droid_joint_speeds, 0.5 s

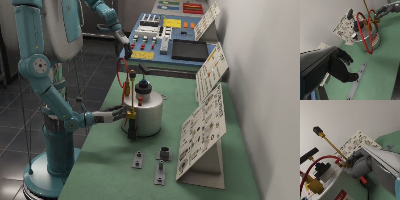R joints 8 28 -56 44 45 63 84, 402 -239 161, 58 81 1, 81 -58 11, 10, tips 21 37 123, 25 62 126, 7 62 126. L joints 19 52 -55 130 20 -62 39, 333 157 258, 0 0 -100, -87 50 0, 39, tips 15 -20 124, 23 -74 126, 6 -74 125. Torso joints 474. Base. Camera 598 -1424 868, -5 88 -48, 99 10 6

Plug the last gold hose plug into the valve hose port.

[-0.01, 0.02, 0.01, 0.06, 0.01, -0.04, -0.02, 1.00, 0.005, -0.044, 0.020, 0.007, 0.033, 0.012, 0.003, 0.028, 0.013, 0.00, 0.00, 0.00, 0.00, 0.00, 0.00, 0.00, 0.59, 0.000, 0.000, 0.000, 0.000, 0.000, 0.000, 0.000, 0.000, 0.000, 0.000, 0.000, 0.000, 0.000]
